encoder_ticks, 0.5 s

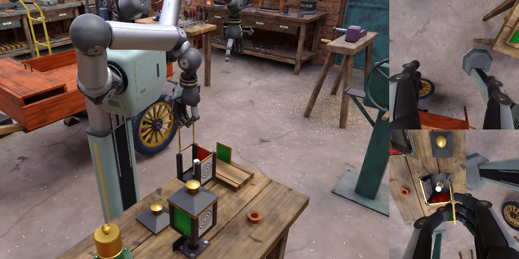R joints 146 36 -119 128 -66 44 15, 378 -153 321, -9 3 -100, -96 27 10, 0, tips 0 -10 145, 23 6 146, 0 7 146, -23 6 146. L joints 16 142 -5 120 -73 50 -152, 330 452 396, 0 0 -100, 0 -100 0, 126, tips 0 76 145, 23 -74 147, 0 -74 147, -23 -74 147. Torso joints 723. Base. Camera 848 -1053 870, -38 78 -50, 90 43 -1
3707,2463,697,3504,1293,2546,2214,0,0,-10,145,23,6,146,0,7,146,-23,6,146,2232,3663,1992,3418,1218,2618,320,126,0,76,145,23,-74,147,0,-74,147,-23,-74,147,723,0,0,2048

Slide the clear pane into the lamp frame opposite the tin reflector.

3696,2464,694,3510,1298,2531,2214,1,0,6,137,23,-4,142,0,2,144,-23,-4,142,2232,3663,1992,3418,1218,2618,320,126,0,76,145,23,-74,147,0,-74,147,-23,-74,147,723,0,0,2048
